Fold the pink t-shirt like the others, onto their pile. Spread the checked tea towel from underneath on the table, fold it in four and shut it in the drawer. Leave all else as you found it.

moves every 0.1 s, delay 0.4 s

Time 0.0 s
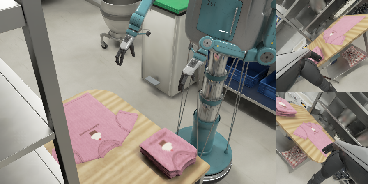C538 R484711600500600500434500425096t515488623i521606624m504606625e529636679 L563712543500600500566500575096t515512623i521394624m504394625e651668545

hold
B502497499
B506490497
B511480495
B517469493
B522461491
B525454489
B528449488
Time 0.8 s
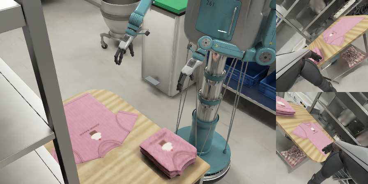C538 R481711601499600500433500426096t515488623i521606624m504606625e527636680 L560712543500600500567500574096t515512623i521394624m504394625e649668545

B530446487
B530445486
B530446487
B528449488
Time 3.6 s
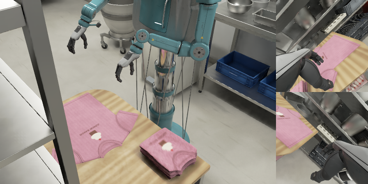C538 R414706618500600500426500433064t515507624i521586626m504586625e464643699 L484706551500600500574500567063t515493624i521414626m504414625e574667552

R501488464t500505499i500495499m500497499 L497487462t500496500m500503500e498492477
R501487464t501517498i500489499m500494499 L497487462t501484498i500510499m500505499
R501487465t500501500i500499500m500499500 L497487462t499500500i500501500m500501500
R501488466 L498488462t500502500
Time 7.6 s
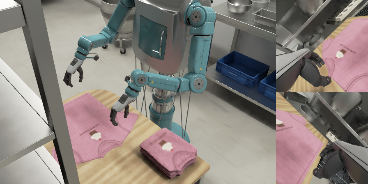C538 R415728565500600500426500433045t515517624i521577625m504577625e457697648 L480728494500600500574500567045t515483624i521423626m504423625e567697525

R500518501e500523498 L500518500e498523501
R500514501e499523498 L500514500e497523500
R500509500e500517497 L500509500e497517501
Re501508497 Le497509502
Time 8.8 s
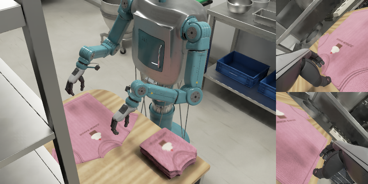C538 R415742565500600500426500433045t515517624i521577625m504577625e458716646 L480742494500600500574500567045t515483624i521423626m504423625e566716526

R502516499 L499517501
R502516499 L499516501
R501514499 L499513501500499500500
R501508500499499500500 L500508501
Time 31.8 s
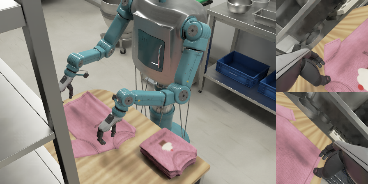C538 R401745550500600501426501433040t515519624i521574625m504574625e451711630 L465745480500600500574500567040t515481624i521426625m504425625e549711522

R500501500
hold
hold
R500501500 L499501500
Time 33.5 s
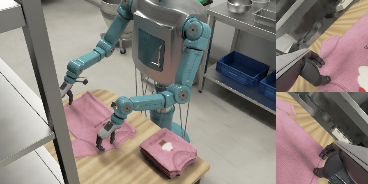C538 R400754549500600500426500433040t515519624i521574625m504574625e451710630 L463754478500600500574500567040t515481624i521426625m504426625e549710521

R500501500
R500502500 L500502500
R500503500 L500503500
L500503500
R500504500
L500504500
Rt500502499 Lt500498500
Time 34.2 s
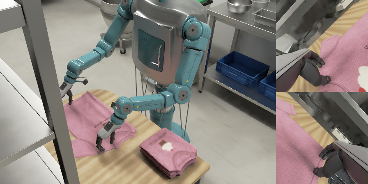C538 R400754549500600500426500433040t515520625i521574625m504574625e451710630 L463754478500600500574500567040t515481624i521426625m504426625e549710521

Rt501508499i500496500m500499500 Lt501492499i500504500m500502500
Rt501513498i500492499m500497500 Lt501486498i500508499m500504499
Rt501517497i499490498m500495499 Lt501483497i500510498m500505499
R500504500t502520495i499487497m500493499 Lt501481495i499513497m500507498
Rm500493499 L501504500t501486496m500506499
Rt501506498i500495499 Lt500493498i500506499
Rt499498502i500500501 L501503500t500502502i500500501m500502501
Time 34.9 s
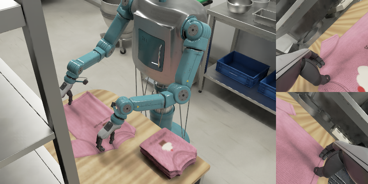C538 R400754549500600500426500433033t515524624i521571625m504573625e451710630 L463754478499600500574501567033t515476624i521428625m504427625e549710521

R500503501t499494503i500502501m500500501 Lt499507503i500498502
Rt499493503i500503501m500501501 L501504500t499507503i500497502
R500504501 Lt499506502
Rt499494502i501502501 Lm500500501
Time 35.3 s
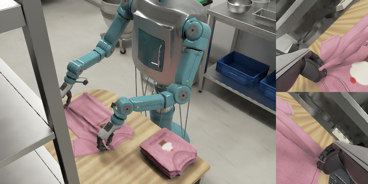C538 R400755549500600500426499433007t517541620i520560623m504565623e451710630 L463755478499600500574501567006t517458620i520440623m505435623e549710521

hold
Rt499493502i500502501m500501501 Lt500506501i500496501m500499501
Rt499491502i500503501m500502501 Lt500508502i500494501m500498501
Rt499490502i500504501 Lt500508502
R500504500t499493502i500501501m500499501 Lt500505502i501497501m500500501
Rt499497501m500501500 L501505501t500501501m500499501
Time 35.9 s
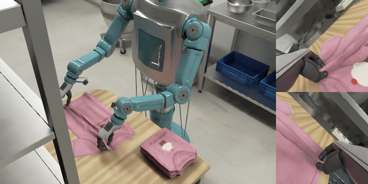C538 R400755549499600499426499433012t516537622i521563624m504565624e451710630 L463755478499600499574501567012t516464623i521440624m505436624e549710521

Rt500502500i500497499m500499500 L501505501t500497500i500502500m500501500
Rt500505499i500496499m500499500 Lt500495499i500503499m500501499
Rt501509498i500494498m500497499 Lt500492498i499506499m500503499
R500504501t501515495i500491497m500495498 L500504500t501487496i500509498m500505499
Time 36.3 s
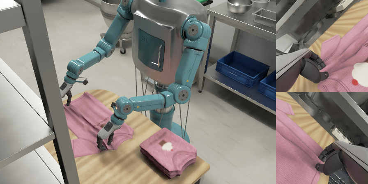C538 R400754549499600499426499433017t516533623i521565625m504565625e451710630 L463754478499600499574501567017t516468624i521436625m505435625e549710521

Rt502519493i499488496m500493498 L500504500t502483493i499511496m500506498
Rt502517493i499489496 Lt502482493i500512496m500507498
R500503500i499489496m500495499 Lt502484493i499511496m500506498
Rt502516493i500488496 L501504500
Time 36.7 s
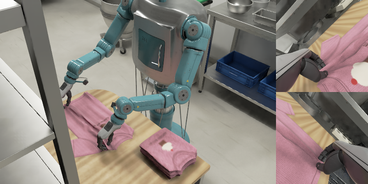C538 R400755549500600499426499433008t516538622i521560624m504563624e451710630 L463755478499600500574501567009t515462623i521440624m505437624e549710521

R500504501i500487496m501495499 Lt502483492i499513495m500505498
Rt502517493 Lm500505498
Ri499486495m500494498 L501505500
Rt502518492m500494498 Lm500506498
Rt502519492 Li500514495
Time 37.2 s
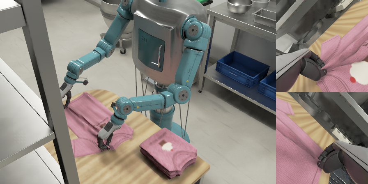C538 R400755549500600499426499433001t516543621i521558624m504559623e451710630 L463755478499600500574501567000t516457621i520442624m504442623e549710521

Lt502482492
Ri500485494
Rt502519491m500493497
R500501501 L501502500
R501497502501500499500 L502497501
R501492502 L503493501
R501488502 L503489501500500499500i499515494m500506498
R501486502t502520491 L503486501
R501486503501500500500 L503485502t502481491
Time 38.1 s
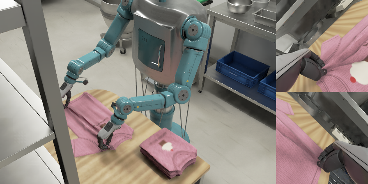C538 R400755549499600499426499433000t516543622i521558624m504558624e451711630 L463755478499600500574501567000t516457622i521442624m504443623e549710521

R502486504i499484494 L504486503501500499500
R503485504 L504486503
R505485504 L504484503
R505484504500500499500m501493497 L505484505
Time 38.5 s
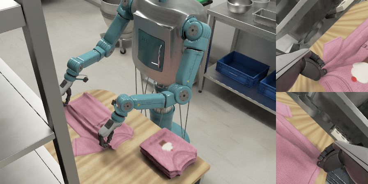C538 R401750550500600500426500433000t516543622i521558624m504558624e451710631 L464750479500600500574500567000t517458622i522443624m504444623e550710520

R506484505 L506484506
R507484506 L507484506
R508484507i498484493 L507483506
R508484508 L508484507
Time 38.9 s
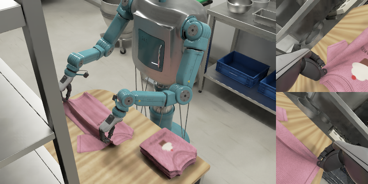C538 R402744552500600501426500433000t516543622i522558625m504558624e450710633 L466744480501600500574499567000t517458622i522443624m504444624e551710519

R508484508 L509484508
R508485508 L509485508
R509485508 L509485508
R510485509 L510485509
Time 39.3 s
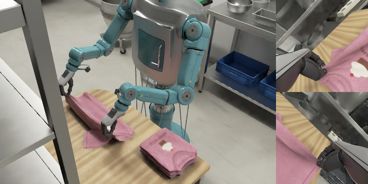C538 R405737554501600500426501433000t517542622i521558625m504558624e450710634 L469737483501600500574499567000t517458622i522443624m504444624e553710519

R511485509 L510485509
R511485510 L511485510
R511486510 L511486510
R511487510 L511487510
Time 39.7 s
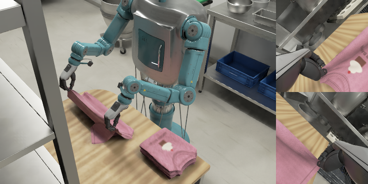C538 R409730558501600500426501433000t516543622i519558625m504558624e450711636 L473730486501600500574499567000t517458622i522443624m504444624e555710518

R511489510 L511489510
R511490510 L511490510
R511491510 L512491510
R512492510 L512492510
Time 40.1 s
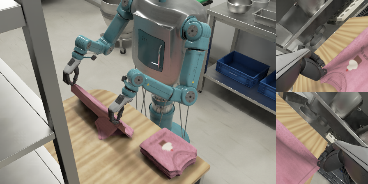C538 R413724562501600500426501433000t516543622i519558625m504558624e450711638 L477724490501600500574499567000t517458622i522443624m504444624e557711518

R512493510 L511493510
R511493511 L511493510
R510494510 L511494510
R510495509 L511494510
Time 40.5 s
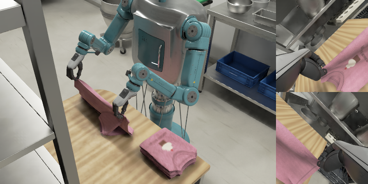C538 R418719566501600500426501433000t516543622i519558625m504558624e450712640 L482719495501600500574499567000t517458622i522443624m504444624e559712519

R510495509 L510495509
R509495509 L509496508
R509496508 L508497508
R508497507 L508497507
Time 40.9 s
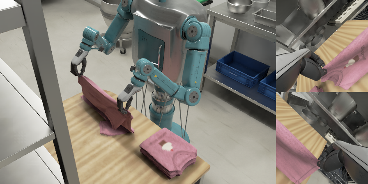C538 R423716571501600500426501433000t516543622i519558625m504558624e451713643 L487716499501600500574499567000t517458622i522443624m504444624e562712520

R505499505 L505498505
L502499502
R500500500
hold
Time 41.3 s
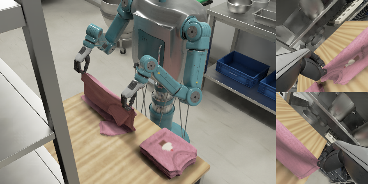C538 R427714574501600500426501433000t516543622i519558625m504558624e452713644 L491714503501600500574499567000t517458622i522443624m504444624e563713520

hold
hold
hold
hold
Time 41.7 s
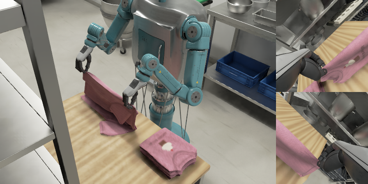C538 R428714576501600501426501433000t516543622i519558625m504558624e453714645 L492714504501600501574499567000t517458622i522443624m504444624e564713521

hold
hold
R503502503 L503503502
R506505505500500501500 L506506505500500501500
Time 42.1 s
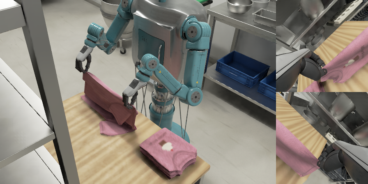C538 R428714576501600501426501433000t516543622i519558625m504558624e453714645 L492714504501600501574499567000t517458622i522443624m504444624e564713521

R507506506 L507507506
R506507505 L505507505499501501500
R502507502 L502507502500501500500
R499508499501500499500 L500507499501500499500
R496508496502500498500 L496507496501500498500
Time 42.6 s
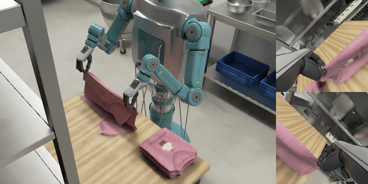C538 R429715577500600501426501433000t516543622i519558625m504558624e454714647 L493715505501600501574499567000t517458622i522443624m504444624e566714522

R493507494502500498500 L493508494502500498500
R490507492501500498500 L490508491502500498500
R489508490502500498500 L489507489502500498500
R488508489502500498500 L488508490502500498500
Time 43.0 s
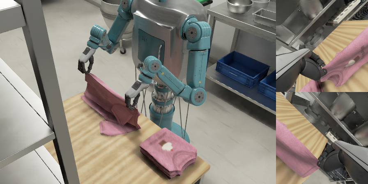C538 R431718578500600501426501433000t516543622i519558625m504558624e456715649 L495718506501600501575499567000t517458622i522443624m504444624e569715523

R488508489502500498500 L488508490502500498500
R489509490502500497500 L489509490502500498500
R490510491502500497500 L490510490502500498500
R490511491502500498500 L490511491502500497500
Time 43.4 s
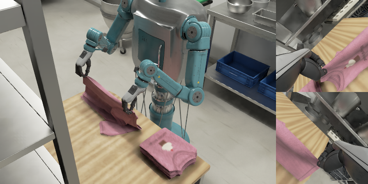C538 R427721574504600504426505433000t516543622i519558625m504558624e454715646 L491721503504600503575495566000t517458622i522443624m504444624e566714522

R491511491502500498500 L490511492502500497500
R491512492502500497500 L491512492503500498500
R491512492502500497500 L491512492503500498500
R491512492503500497500 L491512491502500497500
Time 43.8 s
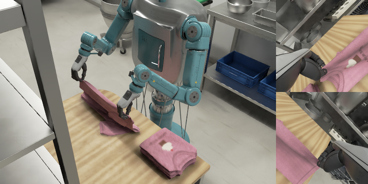C538 R422725570508599507426511433000t516542622i519558625m504558624e452713642 L486725498507599507574490566000t517458622i522443624m504444624e562713521

R491513492503500497500 L491512491502500497500
R490512491502500498500 L490512491502500497500
R490512491502500498500t503521490 L490512492502500497500
R490511491502500498500 L490511492502500498500
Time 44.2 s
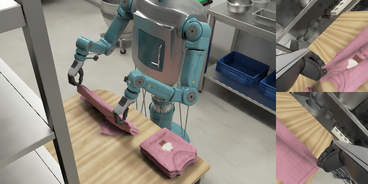C538 R419730567512599511427516434000t516542622i519558625m504558624e451712638 L483730495512599511574484566000t517458622i522443624m504444624e558712520

R490511492502500498500 L491511491502500498500
R490510492502500498500 L490510491502500498500
R491510491502500498500 L490510492502500498500
R491510491502500498500 L490510491502500498500
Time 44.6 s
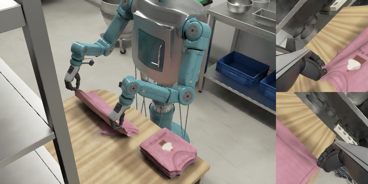C538 R415735563516598515428522435000t516542622i519558625m504558624e450710634 L478735492516598514573478565000t517458622i522443624m504444624e553710519

R490509491502500498500 L491510491502500498500
R490508491501500498500 L491508491502500498500
R491508491501500498500 L490508492
R491508492502500498500e493490490 L491508492501500498500e490490494
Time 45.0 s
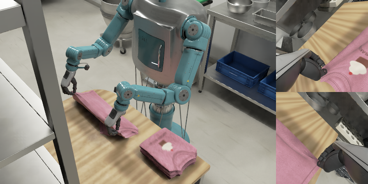C538 R411740560519596518428527435000t516542622i519558625m504558624e448708629 L474740488520596517572474564000t517458622i522443624m504444624e548708518

R491507492502500498500e491488491 L491507492502500498500e490488492
R491507493e492489493 L492507492e491489492
R493507494501500499500e494492494 L493507494501500499500e493491495
R494507495e496494494 L494507494
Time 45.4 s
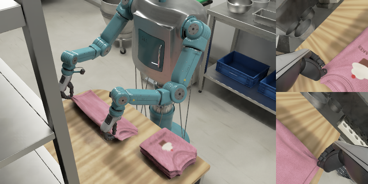C538 R407744556523595521430531436000t516542622i519558625m504558624e446705624 L470744484523595520571469563000t517458622i522443624m504444624e543704516

R494507495 L494507495
R495508496 L495507496
R496506496 L496506496
R498504498
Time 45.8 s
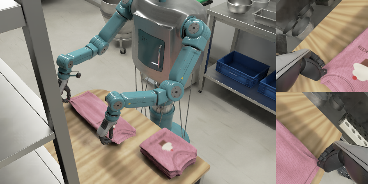C538 R403747553525594523430534437000t516542622i519558625m504558624e443700620 L467747481525594523570466563000t517458622i522443624m504444624e539700513

L499502499
hold
L500500500
hold
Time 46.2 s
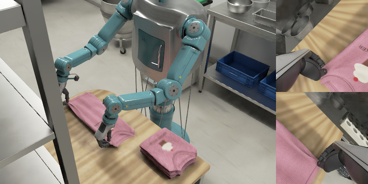C538 R401750551525594523430534437000t516542622i519558625m504558624e442698618 L465750479525594523570466562000t517458622i522443624m504444624e536698513

hold
Rt502514494i501489496m500497499 Lt501487495i499510496m501502499
Rt500498500i502500499m500504501 Lt499502500i499499500m500495501
Rt500486501i502508500m500509501 Lt499514502i499491501m500490501
Rt499483502i501510501m500509501 Lt498517502i500489501m500490501
Rt499484502i500510501m500507501 Lt499516502i500490501
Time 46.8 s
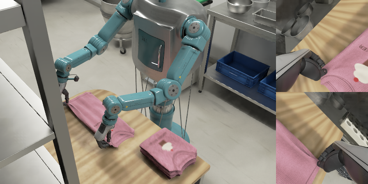C538 R401750551525594523430534437000t516542622i519558625m504558624e442698618 L465750479525594523570466563000t517458622i522443624m504444624e536698513

Rt499493501i500505501 Lt499507501i500496501
Ri500501500m500501500
Rt500501500 Lt500499500i500501500
hold
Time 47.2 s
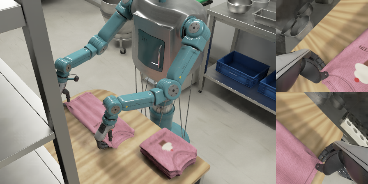C538 R401750551525594523430534437021t515530624i521565625m504566625e442698618 L465750479525594523570466563021t515470624i521434625m504434625e536698513

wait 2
R500491500498500502500t500495500i500505500m500505500 L501491501499499502500t500505500i500495500m500495500
R501482500497500503500t500493500i500507500m500507500 L501482501497499503500t500507500i500493500m500493500
R502479502496500504500 L502479502496500504500
R503481502495499504500 L501481503496501505500
R504485502496495503500 L501484504497505504500
